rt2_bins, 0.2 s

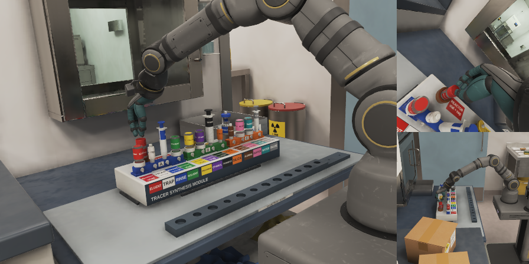R 631 122 935, 0 1 -100, 100 -1 0, 7, tips 13 32 103, 20 51 106, 6 52 105. Base. Camera -151 530 1145, 77 -59 -25, -62 -78 -7

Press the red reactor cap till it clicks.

0 109 122 149 128 128 128 75 129 118 127 127 137 127 127 136 127 128 128 128
